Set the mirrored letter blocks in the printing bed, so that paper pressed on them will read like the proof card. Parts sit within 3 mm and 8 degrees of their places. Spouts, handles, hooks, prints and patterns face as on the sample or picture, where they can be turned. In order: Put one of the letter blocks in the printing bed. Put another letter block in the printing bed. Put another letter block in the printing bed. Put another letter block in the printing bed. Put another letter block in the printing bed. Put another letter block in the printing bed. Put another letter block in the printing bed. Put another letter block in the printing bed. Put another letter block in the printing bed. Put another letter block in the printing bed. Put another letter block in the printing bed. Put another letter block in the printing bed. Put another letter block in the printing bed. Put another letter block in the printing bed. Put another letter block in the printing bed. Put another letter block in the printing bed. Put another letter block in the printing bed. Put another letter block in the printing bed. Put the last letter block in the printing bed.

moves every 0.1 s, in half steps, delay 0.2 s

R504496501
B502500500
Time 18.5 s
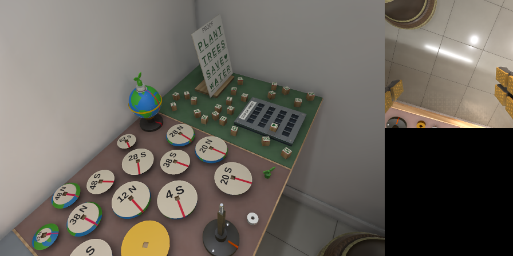C547 R572583215501600501478501402132e633438255

B506499500
B512498500
R499498504 B518498500
B524498500
B529497500
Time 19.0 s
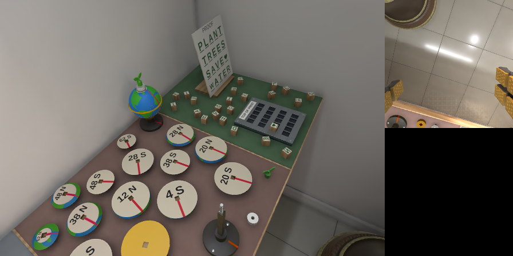C547 R567583217500600501478501402132e628438257

B534496500
B537495500
B540495500
B543495500
B544495500
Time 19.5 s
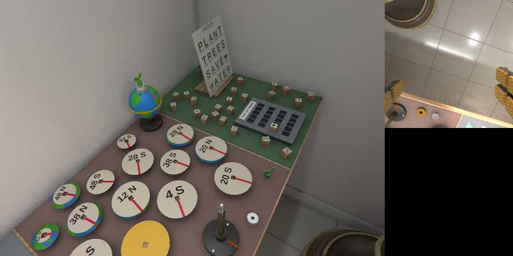C547 R551583222501600501478501402132e612438263

B544495500
B544495500
B542495501
B540495501
B536496500
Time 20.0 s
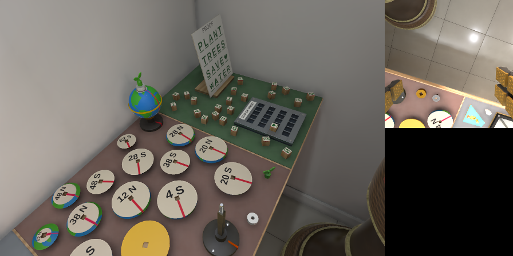C547 R527583230501600501478501402132e590438270

B532496500
B528497500
B523497500
B517498500
B510499500
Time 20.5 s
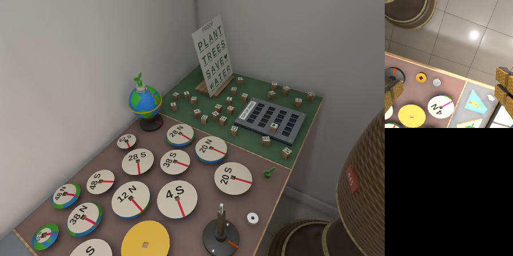C547 R513583235501600501478501402132e575438276

hold
hold
hold
hold
hold
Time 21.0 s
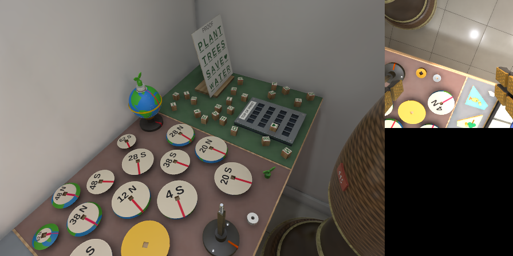C547 R512583236501600501478501402132e573438276

R504498518500504500460
R512496536500508500460
R522496568500516500460
R528496598500524500500
R533498619500530500460
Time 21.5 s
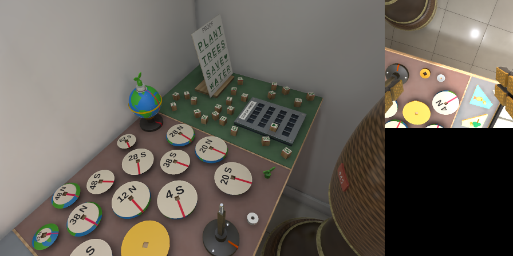C547 R514583243501600501472501404131e574436280

R535500626500532500460
R535504626502532501460
R533504625502532501460
R533506625503532499460
R534508628503532499460
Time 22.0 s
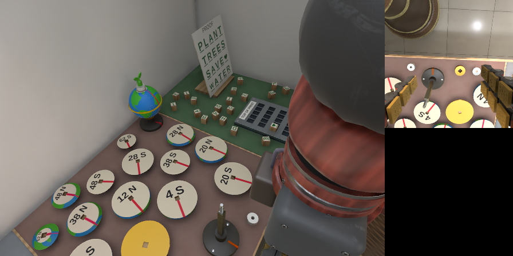C547 R522584274500600499447499416090e582432295

R534512628504532500460
R534514628504532501460
R534516626504532500467
R535518626503534499500
R533524625503534499500
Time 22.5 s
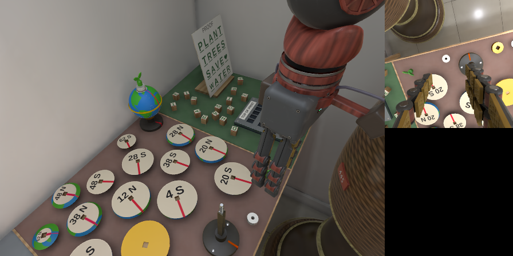C547 R530588307500600499424499435044e587430307

R533530625504532501500
R533536623504532500500
R532540621504532500500
R532550616504532500500
R531560612504532500500
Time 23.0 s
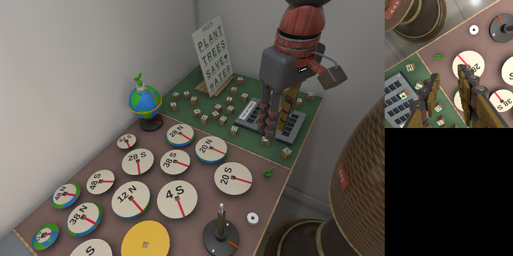C547 R538597338500600498408500460029e582434321

R528576602503532499500
R524588590503532499500
R518598566504530500500
R513598545504528501500
R509576522504520501500
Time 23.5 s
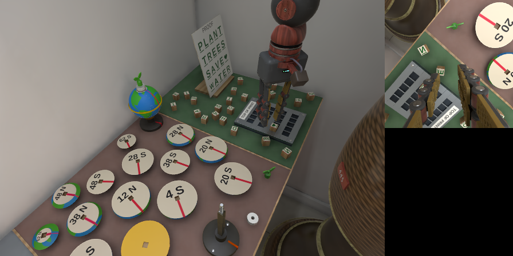C547 R544617362501600498401500487029e571449343

R504548508504512501500
R500520500504506501500
hold
R500498500
R501498498500500500500
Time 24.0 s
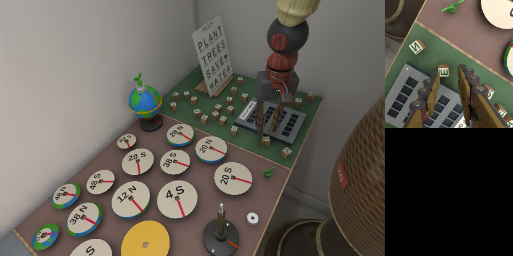C547 R545629365500600500400500498029e565459349

hold
hold
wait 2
R503496499
R503494499
hold
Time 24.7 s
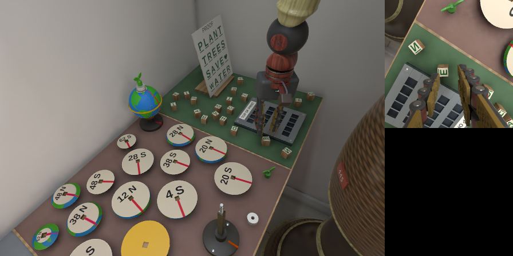C547 R545629365500600500400500498029e565459349

hold
hold
R506510507501500498500
R510522514500500496500
R513528517498500495500
R512528519500502496500
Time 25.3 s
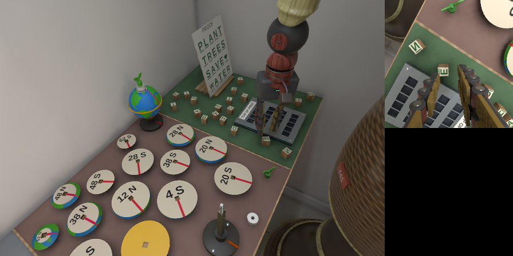C547 R546631366501600500400501498029e564461351

R512528515500502496500
R508526507
R506524502
R503522499
R501520498
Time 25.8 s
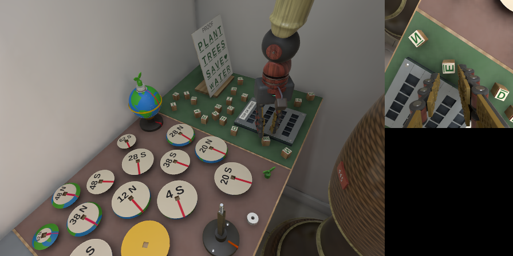C547 R548640370505600498400505499029e561468357

R501518498502500501485
R501514498
hold
R501500498500500500500
hold
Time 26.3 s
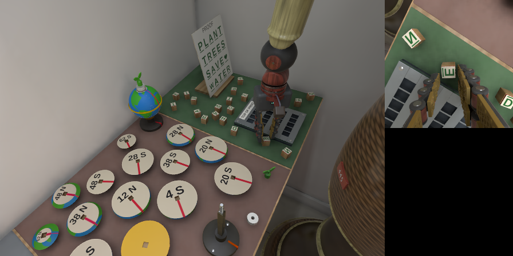C547 R548644370505600499400505499029e560472358

R503498499
hold
hold
R501498498500500500492
hold
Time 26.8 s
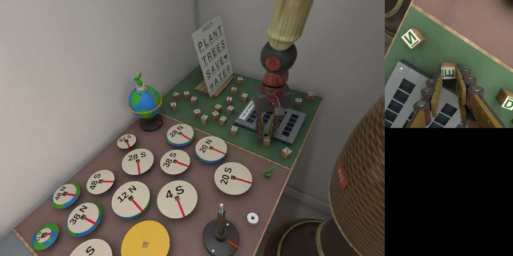C547 R548645370505600499400505499021e560473358

hold
R501486496
R501474496
R503458499
R507450505500506500500
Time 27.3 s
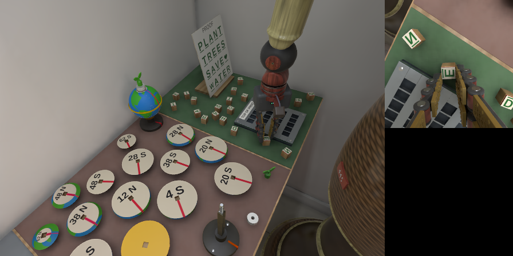C547 R548642370505600499400505499021e560470357

R529454532500534500500
R554468562500564500500
R571488579499580497500
R569498579501578498500
R543502550501552498500
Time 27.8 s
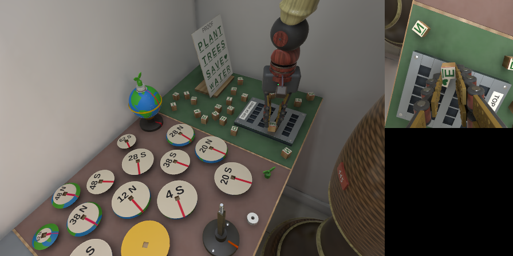C547 R559634383504600496410505543021e572463362

hold
R501498496
hold
hold
hold
